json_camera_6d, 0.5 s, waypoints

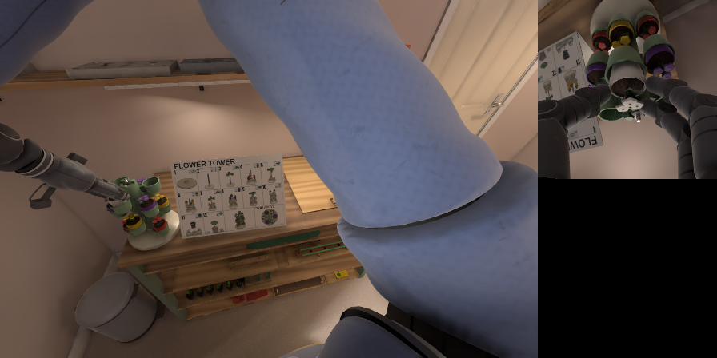R -461 41 552, 5 38 92, -94 -28 17, 37, tips 0 -31 177, 15 31 179, -15 26 178. Base. Head -25 39. Camera 647, 0 -77 -63
{"arm": {"position": [-0.461, 0.041, 0.552], "rotation": [-0.324, 0.880, -0.349, -0.945, -0.282, 0.166], "gripper": 0.037, "thumb": [0.000, -0.031, 0.177], "index": [0.015, 0.031, 0.179], "middle": [-0.015, 0.026, 0.178]}, "base": [0.000, 0.000, 0.000], "head": [-0.436, 0.682]}

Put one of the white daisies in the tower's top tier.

{"arm": {"position": [-0.461, 0.048, 0.556], "rotation": [-0.323, 0.880, -0.349, -0.945, -0.282, 0.165], "gripper": 0.039, "thumb": [0.000, -0.033, 0.177], "index": [0.015, 0.033, 0.178], "middle": [-0.015, 0.027, 0.178]}, "base": [0.000, 0.000, 0.000], "head": [-0.434, 0.682]}
